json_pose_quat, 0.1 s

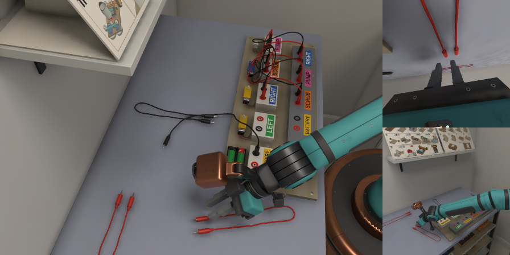R 737 198 52, 71 11 -70, -15 99 0, 22. Camera 797 587 852, -1 -63 -78, -100 1 0
{"arm": {"position": [0.737, 0.198, 0.052], "rotation": [0.389, -0.067, 0.918, 0.030], "gripper": 0.022}}

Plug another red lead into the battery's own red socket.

{"arm": {"position": [0.746, 0.200, 0.039]}}
